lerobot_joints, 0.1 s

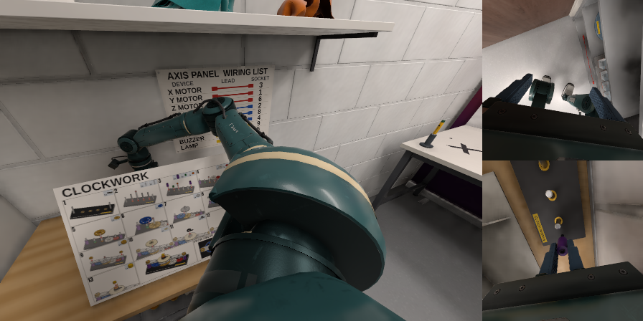R joints 97 57 -116 74 99 -72 -24, 517 -423 857, 0 -1 -100, 64 -77 1, 19. L joints 4 27 -48 115 18 -90 60, 292 112 665, 10 -6 -99, 13 -99 7, 110. Torso joints 366. Base. Head -72 34. Camera 56 -84 1312, 25 -79 -57, -95 -31 0
{"right_j1.pos": 97.1, "right_j2.pos": 56.7, "right_j3.pos": -116.0, "right_j4.pos": 74.4, "right_j5.pos": 99.2, "right_j6.pos": -71.9, "right_j7.pos": -24.3, "right_grip.pos": 17, "left_j1.pos": 3.8, "left_j2.pos": 27.3, "left_j3.pos": -47.9, "left_j4.pos": 114.5, "left_j5.pos": 18.2, "left_j6.pos": -89.5, "left_j7.pos": 60.3, "left_grip.pos": 100, "t1.pos": 365.9, "forward.pos": 0.0, "left.pos": 0.0, "turn_left.pos": 0.0, "pan.pos": -72.2, "tilt.pos": 34.5}

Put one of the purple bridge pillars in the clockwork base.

{"right_j1.pos": 94.2, "right_j2.pos": 56.0, "right_j3.pos": -115.8, "right_j4.pos": 73.3, "right_j5.pos": 98.8, "right_j6.pos": -69.3, "right_j7.pos": -24.5, "right_grip.pos": 0, "left_j1.pos": 3.8, "left_j2.pos": 27.3, "left_j3.pos": -47.9, "left_j4.pos": 114.5, "left_j5.pos": 18.2, "left_j6.pos": -89.5, "left_j7.pos": 60.3, "left_grip.pos": 100, "t1.pos": 365.9, "forward.pos": 0.0, "left.pos": 0.0, "turn_left.pos": 0.0, "pan.pos": -72.1, "tilt.pos": 34.5}
